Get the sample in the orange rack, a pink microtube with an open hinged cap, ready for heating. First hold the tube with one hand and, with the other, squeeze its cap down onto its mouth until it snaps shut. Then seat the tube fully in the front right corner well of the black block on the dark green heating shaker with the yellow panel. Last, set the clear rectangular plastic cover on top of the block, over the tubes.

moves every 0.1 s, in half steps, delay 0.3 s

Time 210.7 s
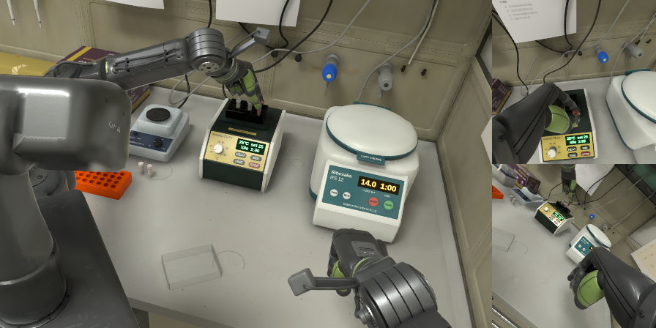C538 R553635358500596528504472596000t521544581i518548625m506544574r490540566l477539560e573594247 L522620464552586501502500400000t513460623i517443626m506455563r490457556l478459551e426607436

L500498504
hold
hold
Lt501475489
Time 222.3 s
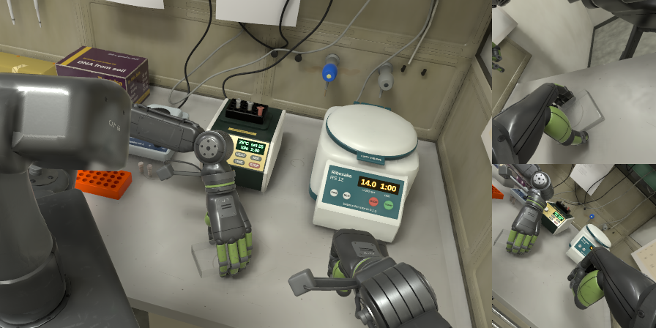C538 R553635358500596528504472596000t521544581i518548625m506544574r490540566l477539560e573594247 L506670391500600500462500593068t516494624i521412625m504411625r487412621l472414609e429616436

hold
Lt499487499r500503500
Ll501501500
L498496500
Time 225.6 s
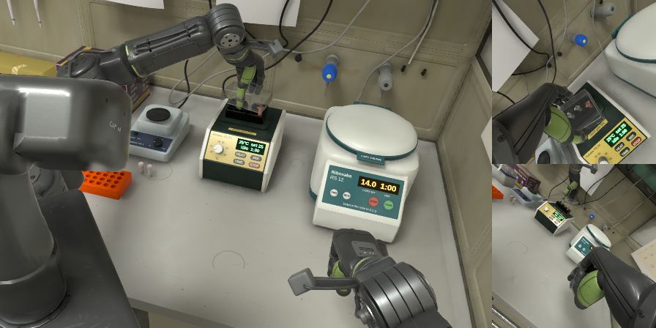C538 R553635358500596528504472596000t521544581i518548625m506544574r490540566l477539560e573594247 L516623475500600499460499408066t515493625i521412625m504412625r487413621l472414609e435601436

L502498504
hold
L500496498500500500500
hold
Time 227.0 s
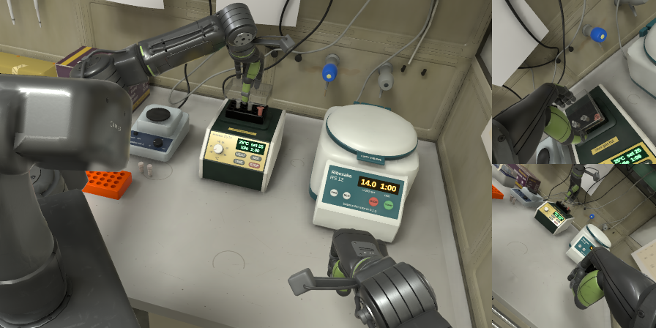C538 R553635358500596528504472596000t521544581i518548625m506544574r490540566l477539560e573594247 L517624482500600500473500404066t514493625i521413625m504412625r488413621l471414609e441600436

L500520494
L500520496
L500520498e494502500
L500516496
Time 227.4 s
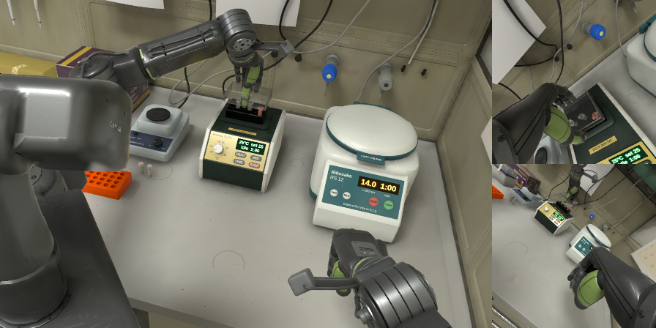C538 R553635358500596528504472596000t521544581i518548625m506544574r490540566l477539560e573594247 L517627481500600500474500403066t515493624i521413625m504412625r488413621l472414609e441601436

L498510496
L498506496
L498502498
L500500498
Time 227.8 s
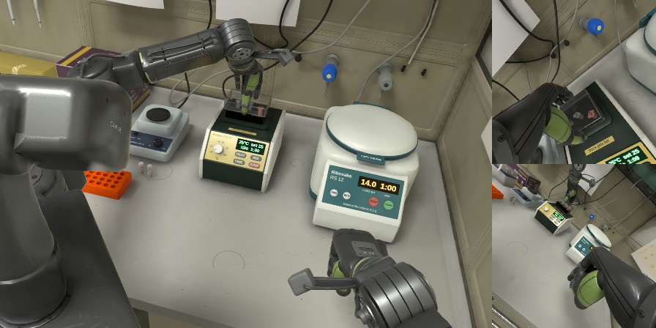C538 R553635358500596528504472596000t521544581i518548625m506544574r490540566l477539560e573594247 L518631481500600500474500403066t515493624i521413625m504412625r488413621l472414609e440602437

Lr500502500l500503501
hold
hold
Lt500493500i500503500m500502500r500501500l500501500
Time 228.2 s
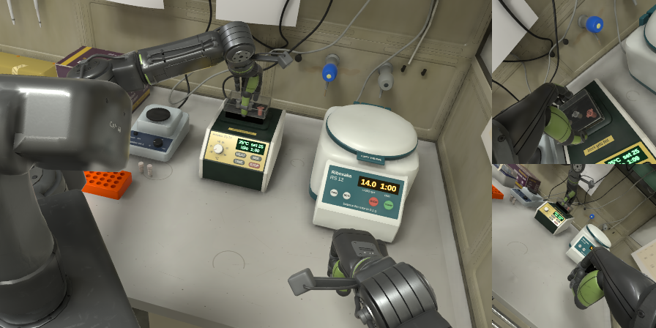C538 R553635358500596528504472596000t521544581i518548625m506544574r490540566l477539560e573594247 L517632481500600500474500403066t515493624i521413625m504412625r488413621l472414609e439603437

Lt500499500i500499500m500499500r501500500l500500499
Lt500502500i500498500m500498500r500498500l500497500
Lt500504500i500496500m500495500r500495500l500495500
Lt500510500i500490500m500490500r500489500l500489497
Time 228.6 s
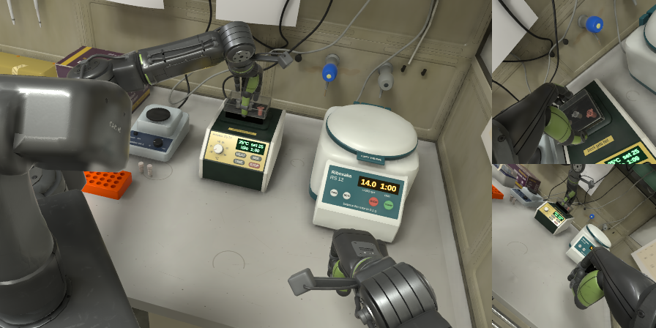C538 R553635358500596528504472596000t521544581i518548625m506544574r490540566l477539560e573594247 L517632481500600500474500403067t515494624i521412625m504412625r488413621l472414609e439603437

Lt500512500i500490500m500490500r500489500l500489495
Lt500508500i500493500
Ll500496498
hold
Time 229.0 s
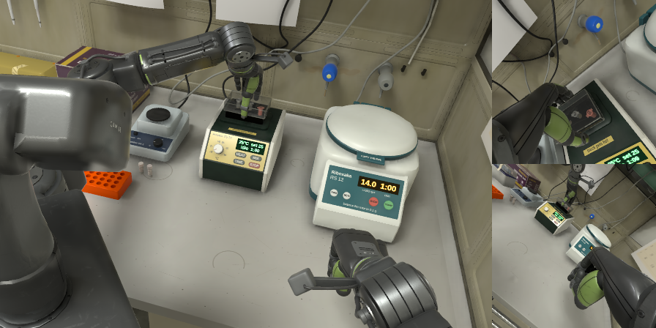C538 R553635358500596528504472596000t521544581i518548625m506544574r490540566l477539560e573594247 L518633481500600500474500403083t515502624i521404625m504404625r488404622l472405607e439603437

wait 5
L498488496
L498478496
L498464496
L496454494
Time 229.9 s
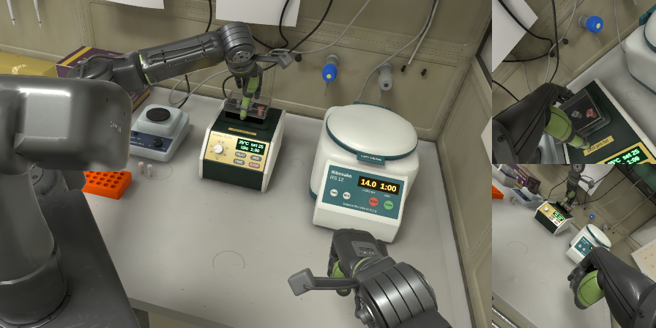C538 R553635358500596528504472596000t521544581i518548625m506544574r490540566l477539560e573594247 L517632481500600500474500403092t515507624i521400625m504400625r488400622l473401605e439603437

L487452483
L476460471
L458472454
L445482439
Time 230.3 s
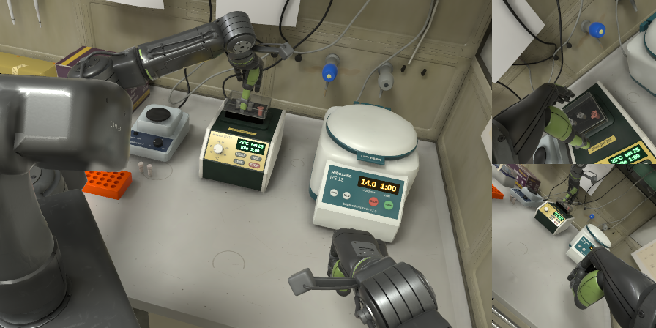C538 R553635358500596528504472596000t521544581i518548625m506544574r490540566l477539560e573594247 L517625480500600500474500403092t515507624i521400625m504400625r488400622l473401605e440600436

L438488431
L436490428
L438490431
L441492435e451500489
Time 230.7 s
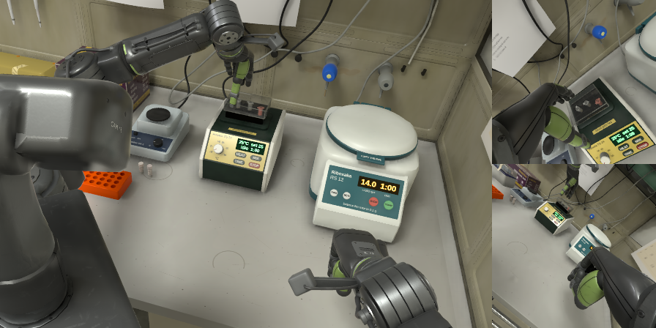C538 R553635358500596528504472596000t521544581i518548625m506544574r490540566l477539560e573594247 L509620472500600500474500403092t515507624i521400625m504400625r488400622l473401605e433600436

L457492450e462494490
L472494466e474496493
L487498483e490502497
L496498494
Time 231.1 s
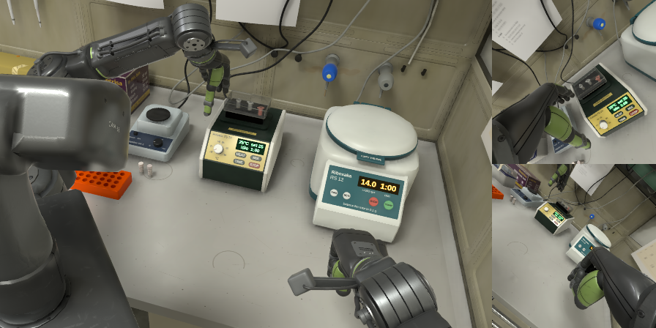C538 R553635358500596528504472596000t521544581i518548625m506544574r490540566l477539560e573594247 L496618458500600500474500404092t515507624i521400625m504400625r488400622l473401605e420601434

hold
hold
hold
hold
